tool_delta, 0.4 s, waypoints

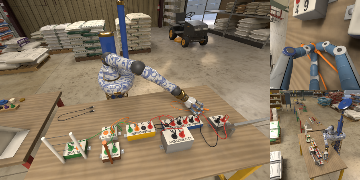R 453 696 638, 76 60 -27, -56 80 21, 8, tips 0 -9 144, 13 3 145, -13 4 145. Base. Camera 714, -3 60 80, 100 6 0

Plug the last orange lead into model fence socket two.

R499477483500500500492t500501499i490499496m511497495 B500500500
